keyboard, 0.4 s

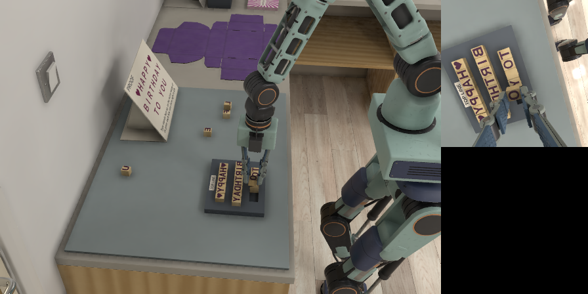R 96 906 930, -1 100 0, 99 1 -16, 23. Base. Camera 1793, 1 65 76, 100 -1 0

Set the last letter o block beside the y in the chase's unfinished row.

> d4 f11 s13 q3 x9
